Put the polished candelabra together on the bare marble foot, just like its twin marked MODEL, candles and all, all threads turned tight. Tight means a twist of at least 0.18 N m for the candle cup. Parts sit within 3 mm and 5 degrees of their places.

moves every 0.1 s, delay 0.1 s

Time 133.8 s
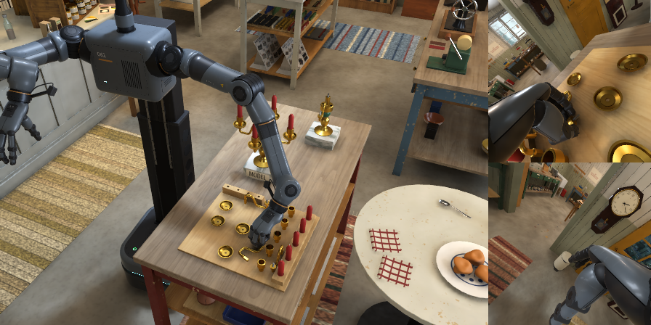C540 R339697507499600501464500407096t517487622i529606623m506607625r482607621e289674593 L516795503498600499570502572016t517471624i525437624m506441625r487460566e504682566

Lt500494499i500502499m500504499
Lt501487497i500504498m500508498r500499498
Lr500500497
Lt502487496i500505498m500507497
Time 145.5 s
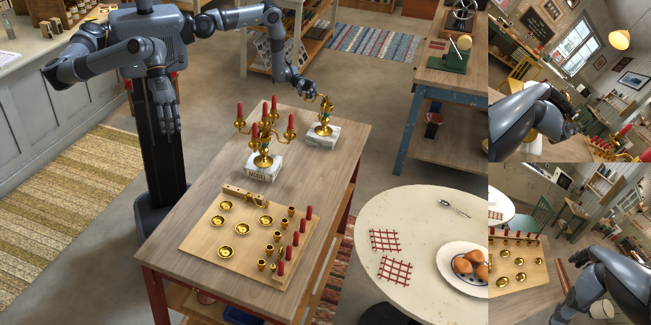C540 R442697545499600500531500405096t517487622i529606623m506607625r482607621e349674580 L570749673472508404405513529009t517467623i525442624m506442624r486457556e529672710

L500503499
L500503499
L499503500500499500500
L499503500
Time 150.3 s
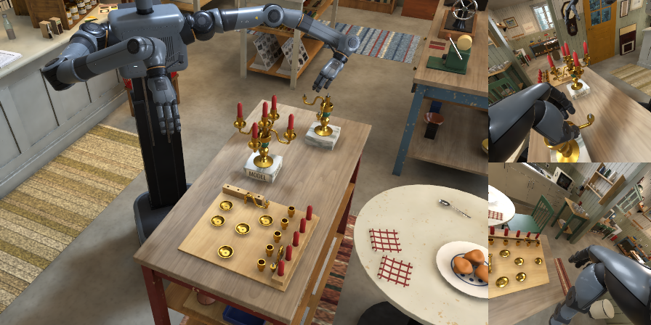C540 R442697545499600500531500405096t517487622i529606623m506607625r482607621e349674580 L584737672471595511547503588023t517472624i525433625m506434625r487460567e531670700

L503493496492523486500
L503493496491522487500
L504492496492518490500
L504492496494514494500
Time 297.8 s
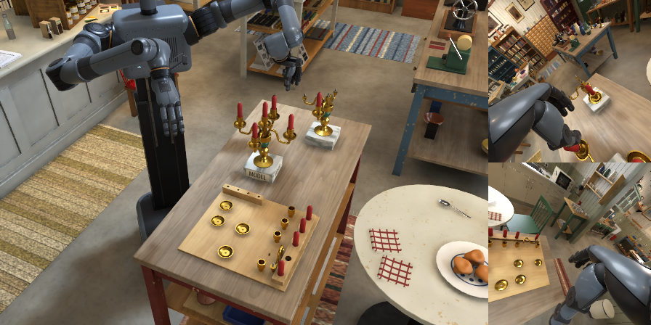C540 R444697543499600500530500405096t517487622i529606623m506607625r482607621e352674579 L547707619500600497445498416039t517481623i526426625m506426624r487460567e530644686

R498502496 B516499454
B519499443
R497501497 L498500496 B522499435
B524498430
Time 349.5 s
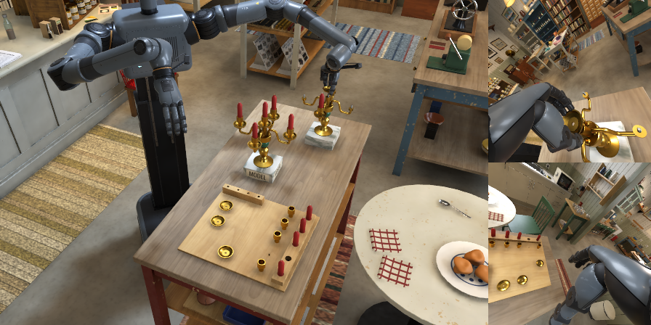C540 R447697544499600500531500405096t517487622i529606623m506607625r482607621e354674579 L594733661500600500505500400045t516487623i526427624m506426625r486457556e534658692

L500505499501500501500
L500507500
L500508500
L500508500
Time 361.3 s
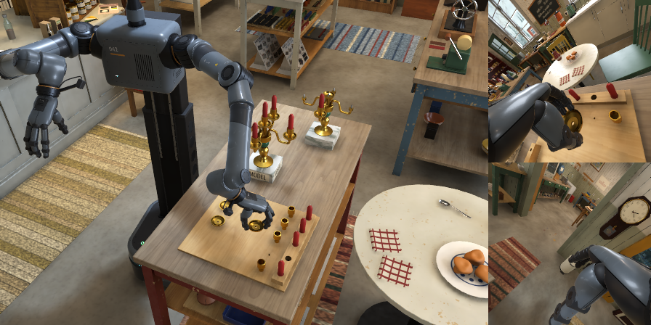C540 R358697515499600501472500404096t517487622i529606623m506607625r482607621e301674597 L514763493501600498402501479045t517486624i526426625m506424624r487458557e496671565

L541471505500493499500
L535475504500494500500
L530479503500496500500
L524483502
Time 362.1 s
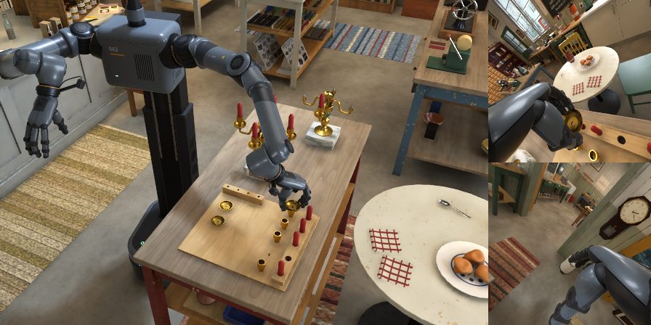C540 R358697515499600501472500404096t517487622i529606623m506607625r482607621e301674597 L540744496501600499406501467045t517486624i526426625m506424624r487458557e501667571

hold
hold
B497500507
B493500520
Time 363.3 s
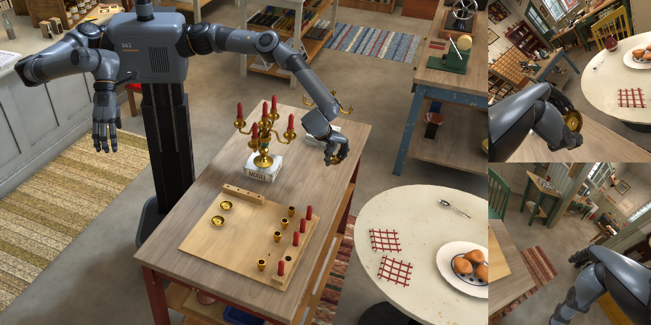C540 R406697523499600500503500400096t517487622i529606623m506607625r482607621e327674584 L586745560503600500420502440045t517486624i526426625m506424624r487458557e526666620

L499499501 B476498565
Li500506499m500507498 B479499557
L498499498 B483499545
B487499534
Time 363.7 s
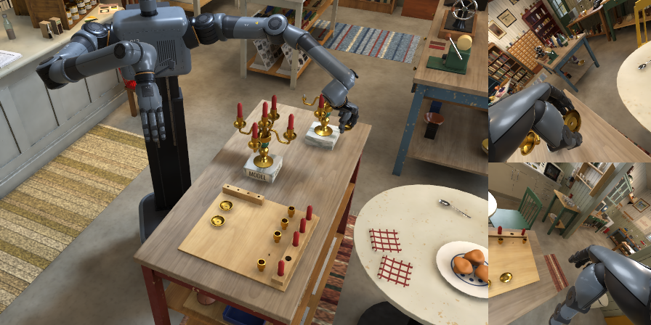C540 R436697537499600500523500403096t517487622i529606623m506607625r482607621e345674580 L605745610502600500434502425043t516485623i526427624m506424625r486457557e533666655

R497501496 L498499496 B492500522
L499500496 B497500509
R498501497 L499500496
L499500497
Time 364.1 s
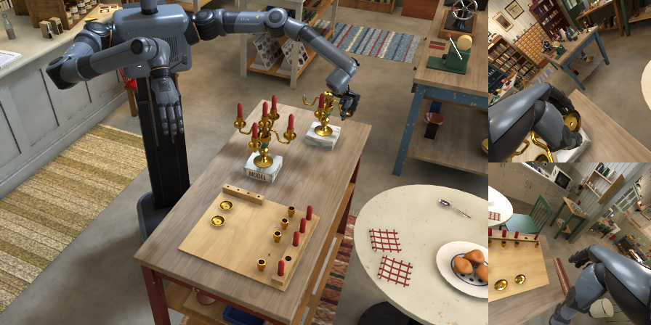C540 R445697543499600500529500404096t517487622i529606623m506607625r482607621e352674580 L608744627502600500439501421043t516485623i526427624m506425624r486457557e534666668

hold
hold
hold
L502497507 B500500500
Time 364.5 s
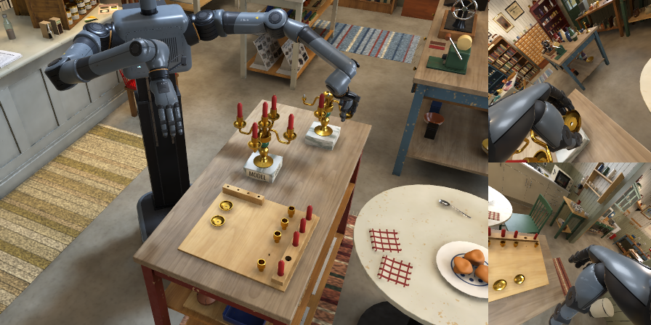C540 R444697542499600500529500404096t517487622i529606623m506607625r482607621e352674580 L608744626502600501439502421043t516485623i526427624m506425624r486457557e534667667

L505495513501501500500
L509492521502502501500
L513489528503503502500
L514489532503504502500
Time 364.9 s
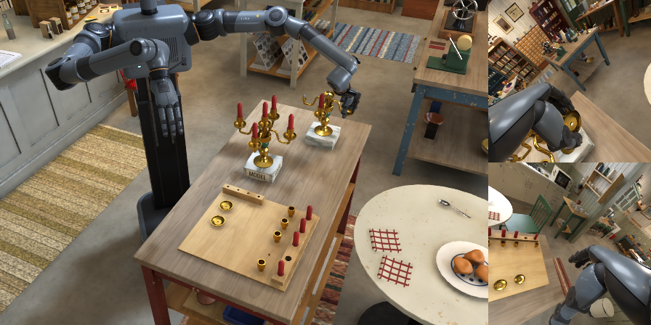C540 R444697542499600500529500404096t517487622i529606623m506607625r482607621e352674580 L610743631502600502438503422043t516485623i526427624m506425624r486457557e535665671

L513491532503504501500
L511496528503503501500
L509500521502502501500
L506504513
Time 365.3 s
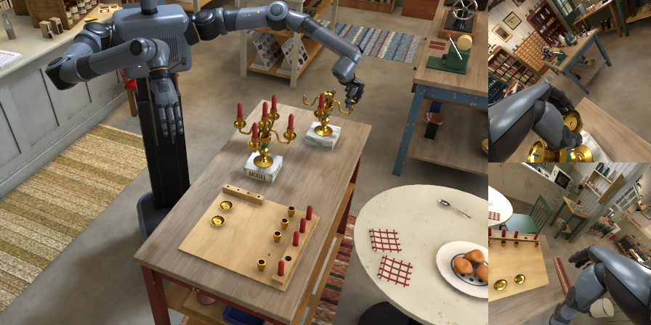C540 R444697543499600500529500404096t517487622i529606623m506607625r482607621e352674580 L616739645500600507433505426043t516485623i526427624m506425624r486457557e535663678

L503507506
hold
hold
hold
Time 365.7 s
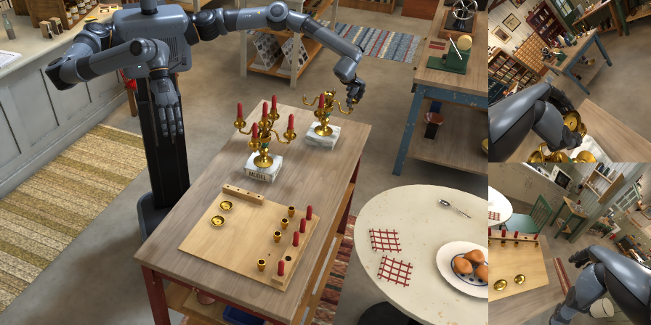C540 R444697543499600500529500404096t517487622i529606623m506607625r482607621e352674580 L618741648500600507433505426043t516485623i526427624m506425624r486457557e536664679

hold
hold
L501503500504500500500
L502506499507501499500
L501508499
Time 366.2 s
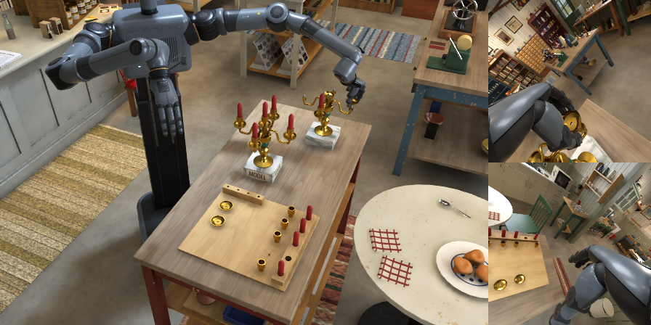C540 R444697543499600500529500404096t517487622i529606623m506607625r482607621e352674580 L618742648500599511433508427043t516485623i526427624m506425624r486457557e536665678

L500508500502500500500
L499508501
L499508501
L500507501
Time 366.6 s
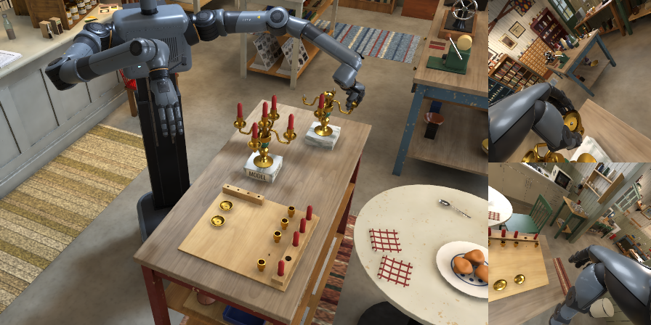C540 R444697543499600500529500404096t517487622i529606623m506607625r482607621e352674580 L618746648500599515432511427043t516485623i526427624m506425624r486457557e536667674

L500507500t502487499m500507499
L500504500500499500500
L500501501
L500500501500499500500
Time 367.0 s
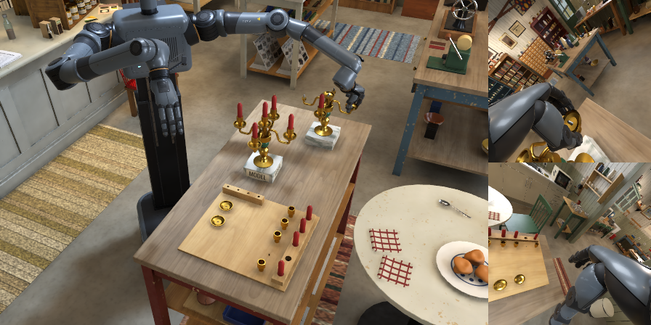C540 R444697543499600500529500404096t517487622i529606623m506607625r482607621e352674580 L619748648500599514433511427043t517485624i526427624m506425625r486457557e536669673

L500499502500498500500
hold
L501500501500499500500
hold
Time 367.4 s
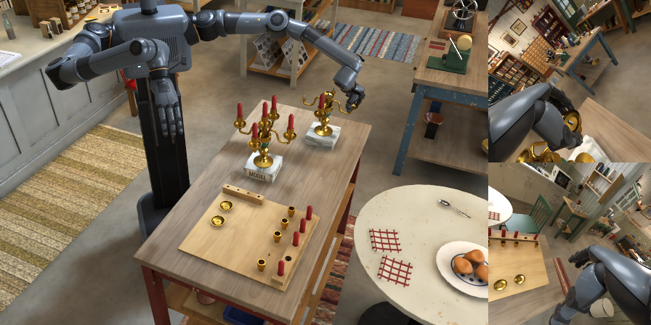C540 R444697543499600500529500404096t517487622i529606623m506607625r482607621e352674580 L619748649500599514434511425043t517485624i526427624m506425625r486457557e536670673

hold
hold
L499500500
L499501500
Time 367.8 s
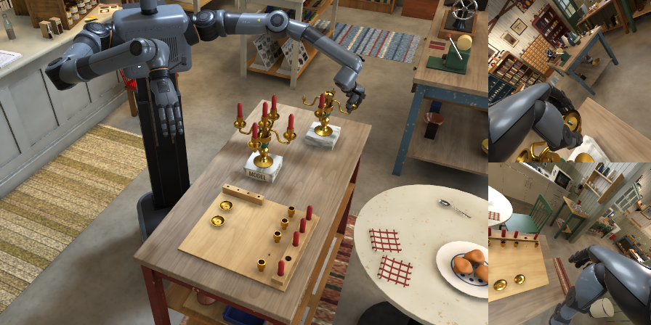C540 R444697543499600500529500404096t517487622i529606623m506607625r482607621e352674580 L619748649500599514435511425043t517485624i526427624m506425625r486457557e536670673

hold
hold
Lt500487498
hold
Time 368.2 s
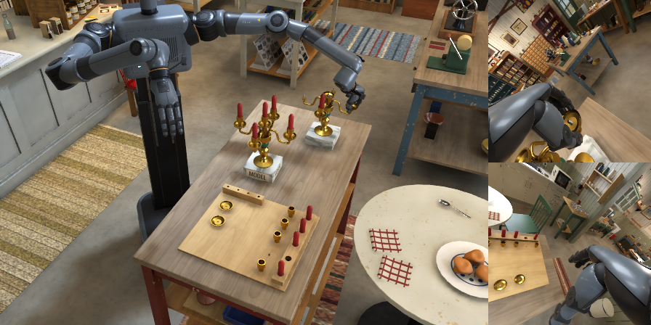C540 R444697543499600500529500404096t517487622i529606623m506607625r482607621e352674580 L619749649500599514435511425043t517485624i526427624m506425625r486457557e536670673

hold
hold
hold
hold
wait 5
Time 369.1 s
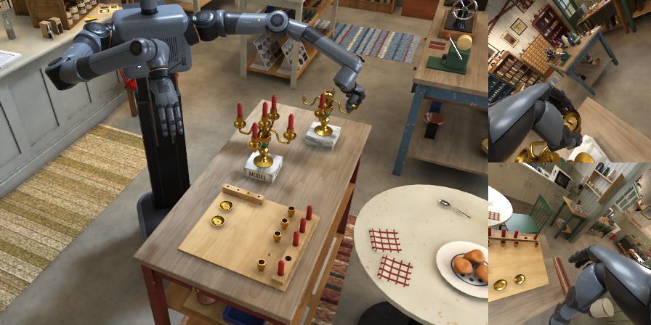C540 R444697543499600500529500404096t517487622i529606623m506607625r482607621e352674580 L619749649500599514435511425042t517485623i526427624m506425625r486457557e536670673

hold
hold
hold
hold
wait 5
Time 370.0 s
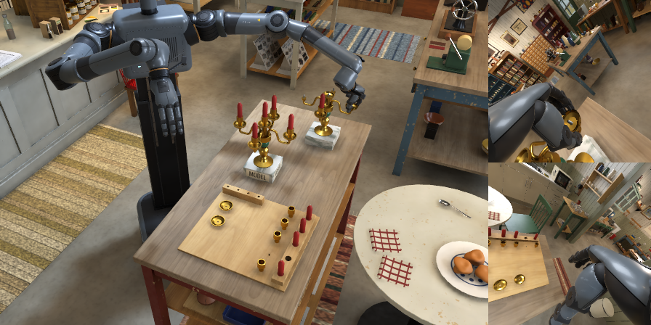C540 R444697543499600500529500404096t517487622i529606623m506607625r482607621e352674580 L619749649500599514435511425042t517485623i526427624m506425625r486457557e536670673

hold
Lt500491499i500503500m500505499
Lt500497500i500501500m500502500
Lt500501500i500499500m500499500
L499499501t500501500i500499500m500499500
Lt500502500i500498500m500498500
L500497500t500502500i500498500m500498500
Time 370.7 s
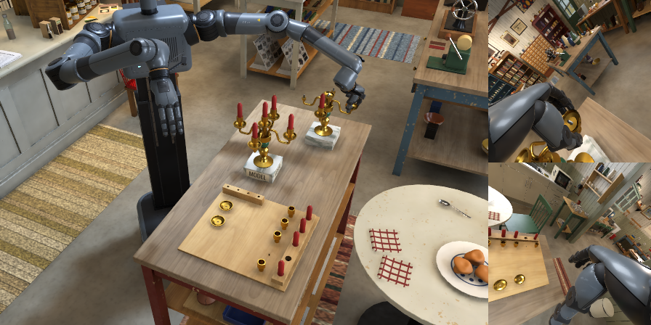C540 R444697543499600500529500404096t517487622i529606623m506607625r482607621e352674580 L619748649500599514435511425046t516487624i526426625m506423625r486457557e536670673

L500492500t500505500i501493500m500494500r500501501
L499486500t500510500i501487500m500489500r500501505
L499483502498496500500t500510500i501487500m500489500r500503507
L498482505496491499500t500506500r500502507
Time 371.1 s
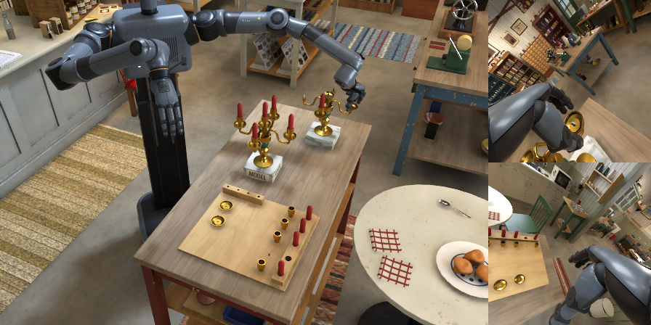C540 R444697543499600500529500404096t517487622i529606623m506607625r482607621e352674580 L619745649500599514435511425057t516491624i527419625m506417625r487458558e536668674

L497483508493485498500t500501500r500501505
L496484510491481498500r500500503
L496486511492483498500
L496488509494487498500r500500501
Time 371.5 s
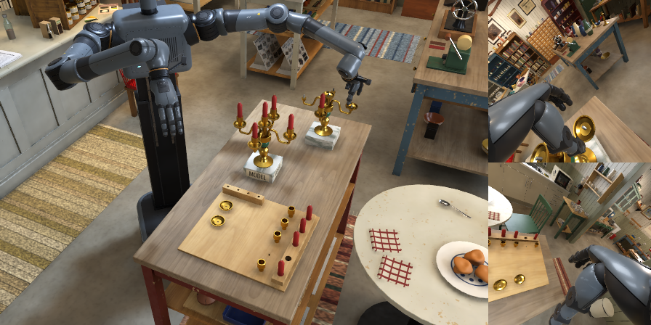C540 R444697543499600500529500404096t517487622i529606623m506607625r482607621e352674580 L617738652500600504452504412070t516497624i527410625m506410625r487460566e536665678

L497493505497493499500
L499497501499498500500
L500500499
hold
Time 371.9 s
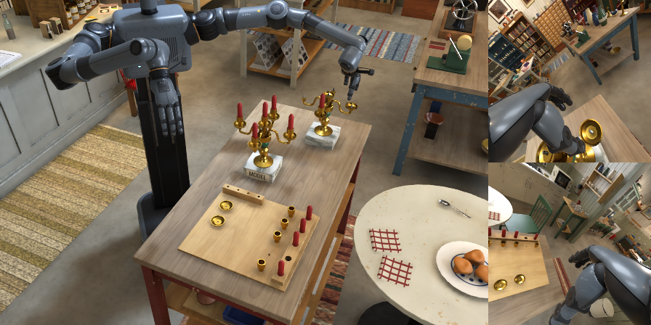C540 R444697543499600500529500404096t517487622i529606623m506607625r482607621e352674580 L616734654502600498463499407070t516496624i527410625m506410625r487460566e536663681

hold
hold
B501500497
B504500487
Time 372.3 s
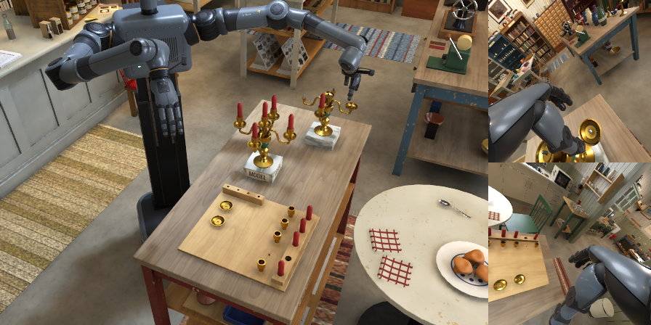C540 R444697543499600500529500404096t517487622i529606623m506607625r482607621e352674580 L617735654501600498463499407070t516496624i527410625m506410625r487460566e536663681

B509500473
R498501497 L499500496 B514499459
B518499447
R497502495 L498499494 B521499438
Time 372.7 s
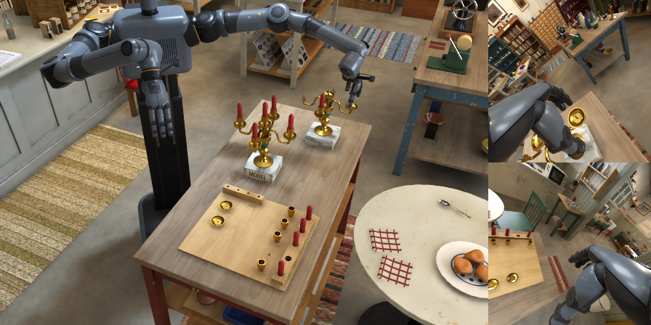C540 R435697538499600500523500403096t517487622i529606623m506607625r482607621e345674580 L615735637501600498456498410070t516496624i527410625m506410625r487460566e536663668

B523499433
B525498428
R499499502 L499499501 B526498426
B525498428
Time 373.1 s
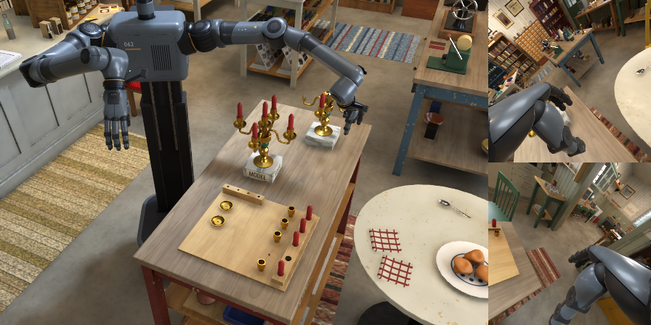C540 R405697524499600500502500400096t517487622i529606623m506607625r482607621e326674585 L601735584501600498439499421070t516496624i527410625m506410625r487460566e531663632

B524498434
B522499440
B518499448
L502500503 B514499459
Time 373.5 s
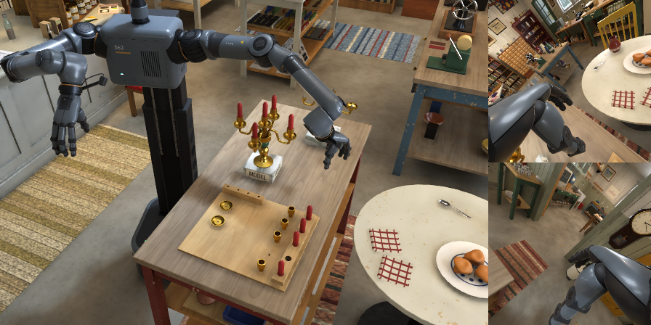C540 R372698517499600501482501402096t517487622i529606623m506607625r482607621e308674594 L577735535500600498424499435070t516496624i527410625m506410625r487460566e518663596

R502498503 B510499471
L502499504 B506500485
R504499501 L503500504
hold
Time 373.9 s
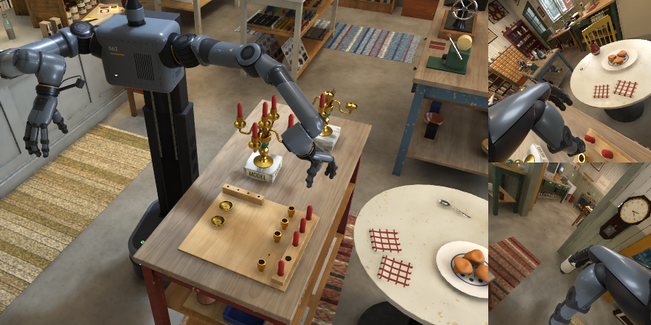C540 R357698517500600501472501404096t517487622i529606623m506607625r482607621e300674599 L562735515500600498418499443070t516496624i527410625m506410625r487460566e510663582

hold
hold
hold
L498499499
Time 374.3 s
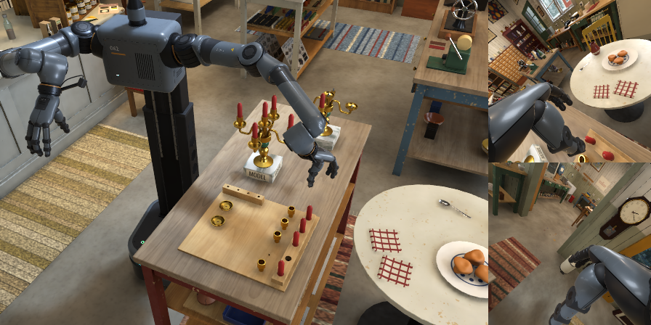C540 R359697517499600501473500404096t517487622i529606623m506607625r482607621e301674598 L564735516500600498418499443070t516496624i527410625m506410625r487460566e510663583

hold
hold
hold
hold
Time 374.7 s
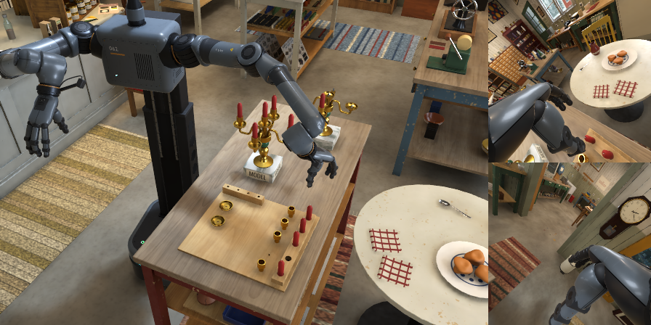C540 R358697516499600501472500404096t517487622i529606623m506607625r482607621e301674598 L563735516500600498418499443070t516496624i527410625m506410625r487460566e510663582

L492503501500499500500
L483508502500497500500
L472514502500494500500
L463518503500489500500
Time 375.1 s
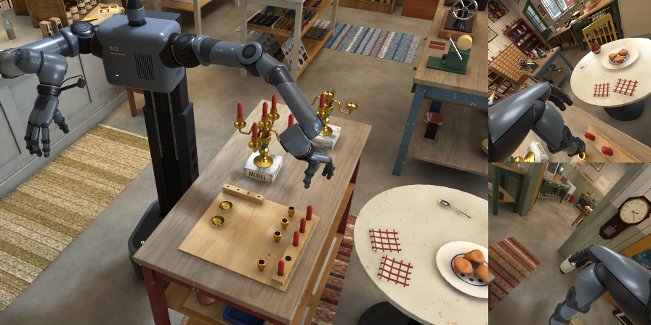C540 R358697517499600501472500404096t517487622i529606623m506607625r482607621e301674598 L560737516500600498419499441070t516496624i527410625m506410625r487460566e510663583

L454523505500482500500
L447527505501476500500
L444528505501474500500
L443528505501473500500
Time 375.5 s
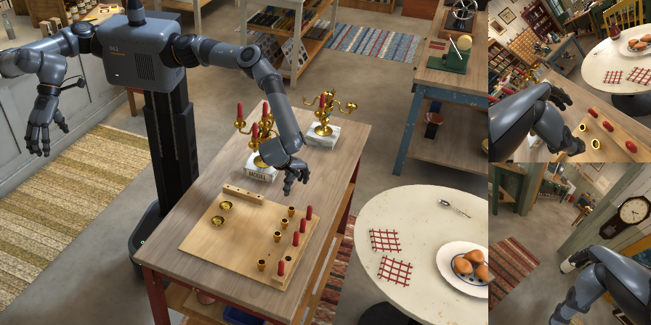C540 R358697517499600501472500404096t517487622i529606623m506607625r482607621e301674598 L541746518501600498437499422070t516496624i527410625m506410625r487460566e509665580

L442528506501473500500
L442529506501473501500
L444529506501473501500
L445530505500473501500e490516488
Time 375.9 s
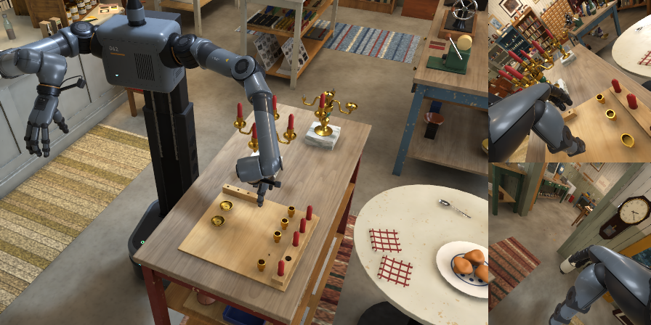C540 R358697517499600501472500404096t517487622i529606623m506607625r482607621e301674598 L515759521501600499473499404070t516496624i527410625m506410625r487460566e504672574

L446531505500474501500
L449530505500475501500
L456529505500478501500
L464527504500483501500
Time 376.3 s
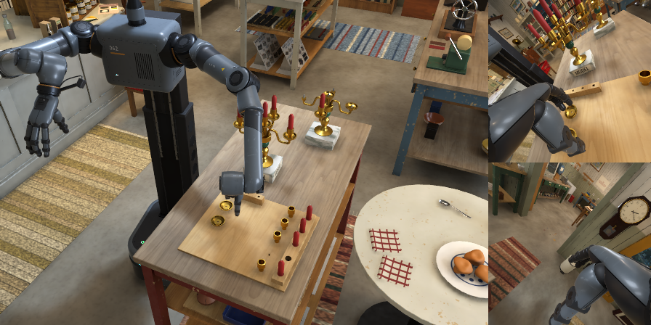C540 R358697517499600501472500404096t517487622i529606623m506607625r482607621e301674598 L492772524501600500512500401070t516496624i527410625m506410625r487460566e500680570

L473525503500488501500
L480523501500493501500
L488518501500497500500
L494513501
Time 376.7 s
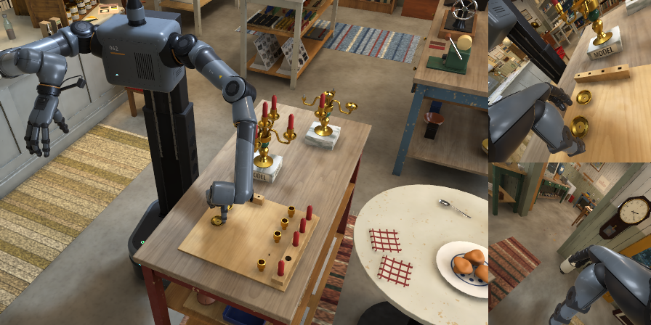C540 R358697517499600501472500404096t517487622i529606623m506607625r482607621e301674598 L479783525500600501531501405070t516496624i527410625m506410625r487460566e497687568

L499507500499499500500
L500502500
hold
hold
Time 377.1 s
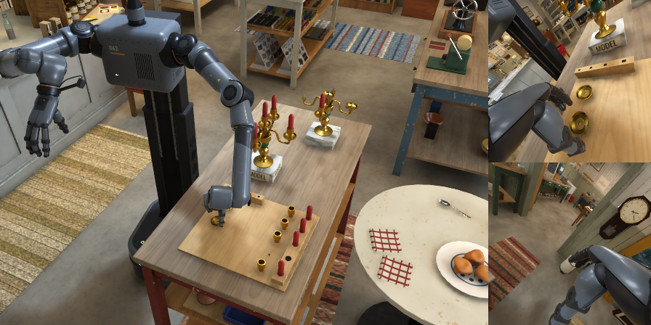C540 R358697517499600501472500404096t517487622i529606623m506607625r482607621e301674598 L478787525500600500533500405070t516496624i527410625m506410625r487460566e496690568

hold
L499504503500501501500
L499510506
L499515505
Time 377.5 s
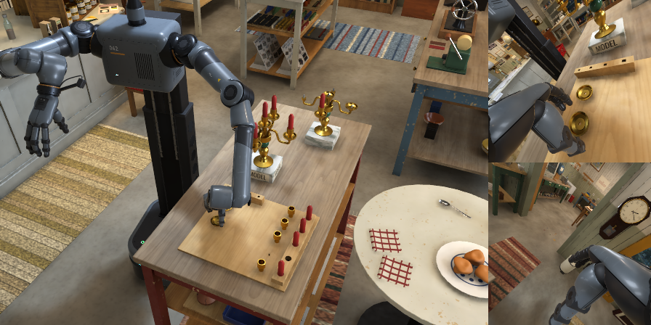C540 R358697517499600501472500404096t517487622i529606623m506607625r482607621e301674598 L478788526500600500532500405070t516496624i527410625m506410625r487460566e496690568

L500516502500501500500
L500513501
L500509501
L500505500
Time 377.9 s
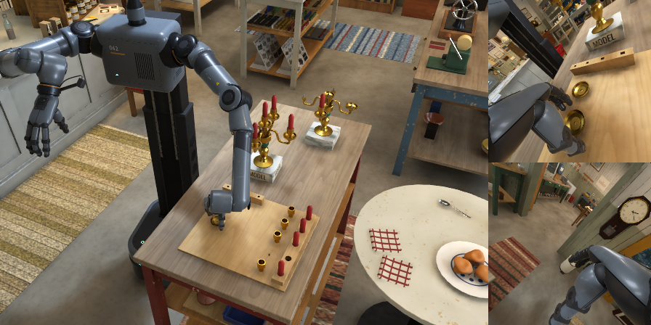C540 R358697517499600501472500404096t517487622i529606623m506607625r482607621e301674598 L478794527499600501531501405070t516496624i527410625m506410625r487460566e494694568

hold
hold
hold
Lt500496500i499505500m500505500
L500500500500499500500
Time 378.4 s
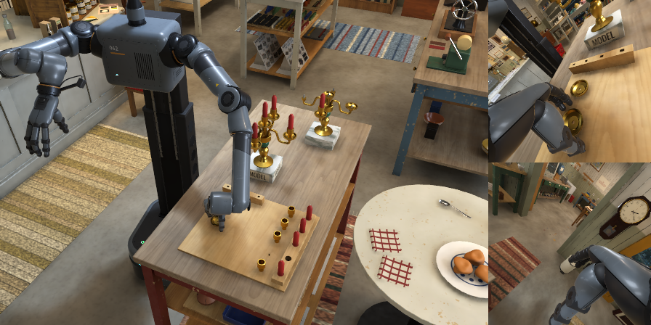C540 R358697517499600501472500404096t517487622i529606623m506607625r482607621e301674598 L478795527500600500531501405070t516496624i527410625m506410625r487460566e493695568

Lt500496500i499505500
L500500500t500496500i500505500m500505500
Lt500496500i500505500m500505500
Lt500496500i500505500m500505499
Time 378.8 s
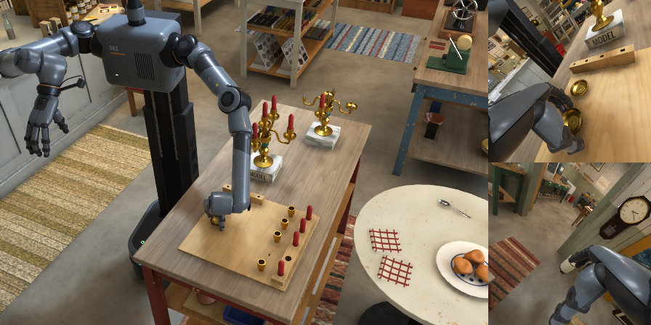C540 R358697517499600501472500404096t517487622i529606623m506607625r482607621e301674598 L478795527500600500532500405060t516492624i527416625m506415625r487460566e493695568

Lt500496500i500505500m500506499
Lt500496500i500505500m500505500
Lt500496500i500505500m500505500
L500499500t500496500i500505500m500505500
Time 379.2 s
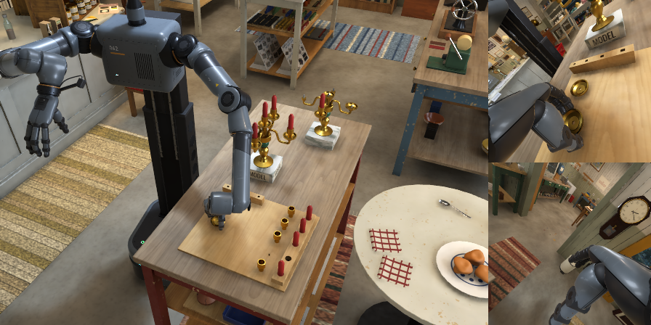C540 R358697517499600501472500404096t517487622i529606623m506607625r482607621e301674598 L478795527500600500532500405050t516489624i526422625m506422624r487460566e493695568

L500492500t500498500i500501500m500501500
L502484500500501500500t501493500i500502500m500502500r500500499
L509475501500503500500t501488499i500503499m500503499r500500497
L519469502500506500500t501487498i500505499m500505498
